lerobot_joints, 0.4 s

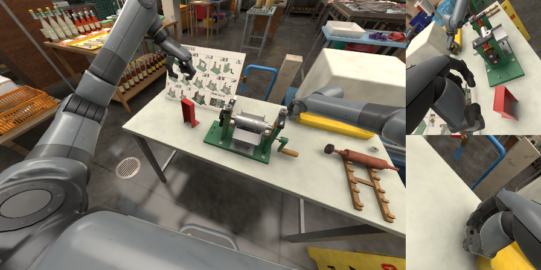R joints 83 54 -103 65 88 -31 32, 770 -301 818, 0 -1 -100, 100 9 0, 19, tips 16 29 124, 25 65 125, 6 63 124, -13 41 66. L joints 60 52 -18 83 99 -102 -43, 610 228 1038, -1 0 -100, -11 99 0, 17, tips 17 -23 108, 26 -70 109, 6 -44 75, -13 -40 67. Torso joints 560. Base. Head 14 50. Camera 125 19 1310, 62 16 -77, 25 -97 0
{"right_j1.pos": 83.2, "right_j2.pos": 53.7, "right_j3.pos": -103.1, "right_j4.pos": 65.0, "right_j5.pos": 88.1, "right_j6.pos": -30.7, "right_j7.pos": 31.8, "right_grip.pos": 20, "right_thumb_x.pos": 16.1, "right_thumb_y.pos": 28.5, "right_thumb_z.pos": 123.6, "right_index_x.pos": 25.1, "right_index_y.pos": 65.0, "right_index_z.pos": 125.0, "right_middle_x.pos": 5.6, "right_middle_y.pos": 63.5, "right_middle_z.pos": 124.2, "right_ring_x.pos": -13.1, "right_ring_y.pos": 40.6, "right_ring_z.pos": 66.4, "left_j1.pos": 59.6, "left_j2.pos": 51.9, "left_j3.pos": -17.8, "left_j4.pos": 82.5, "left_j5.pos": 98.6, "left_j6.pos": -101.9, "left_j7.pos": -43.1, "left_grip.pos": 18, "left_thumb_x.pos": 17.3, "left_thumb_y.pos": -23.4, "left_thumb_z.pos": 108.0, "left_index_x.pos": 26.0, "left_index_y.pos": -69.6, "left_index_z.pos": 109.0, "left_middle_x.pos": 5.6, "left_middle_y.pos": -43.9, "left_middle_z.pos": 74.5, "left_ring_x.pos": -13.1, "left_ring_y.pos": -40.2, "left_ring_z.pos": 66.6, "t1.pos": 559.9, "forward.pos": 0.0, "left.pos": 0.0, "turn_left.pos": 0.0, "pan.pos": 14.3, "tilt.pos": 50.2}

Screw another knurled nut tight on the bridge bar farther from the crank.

{"right_j1.pos": 83.2, "right_j2.pos": 53.8, "right_j3.pos": -103.1, "right_j4.pos": 65.1, "right_j5.pos": 88.1, "right_j6.pos": -30.7, "right_j7.pos": 31.8, "right_grip.pos": 2, "right_thumb_x.pos": 17.9, "right_thumb_y.pos": 45.2, "right_thumb_z.pos": 118.1, "right_index_x.pos": 24.3, "right_index_y.pos": 56.6, "right_index_z.pos": 121.7, "right_middle_x.pos": 5.6, "right_middle_y.pos": 58.4, "right_middle_z.pos": 121.3, "right_ring_x.pos": -13.2, "right_ring_y.pos": 40.6, "right_ring_z.pos": 62.5, "left_j1.pos": 59.6, "left_j2.pos": 51.9, "left_j3.pos": -17.8, "left_j4.pos": 82.6, "left_j5.pos": 98.6, "left_j6.pos": -101.9, "left_j7.pos": -43.1, "left_grip.pos": 17, "left_thumb_x.pos": 17.0, "left_thumb_y.pos": -23.7, "left_thumb_z.pos": 108.2, "left_index_x.pos": 26.6, "left_index_y.pos": -69.6, "left_index_z.pos": 109.0, "left_middle_x.pos": 5.6, "left_middle_y.pos": -43.3, "left_middle_z.pos": 74.4, "left_ring_x.pos": -13.2, "left_ring_y.pos": -40.2, "left_ring_z.pos": 66.7, "t1.pos": 559.9, "forward.pos": 0.1, "left.pos": 0.0, "turn_left.pos": 0.0, "pan.pos": 14.3, "tilt.pos": 50.2}
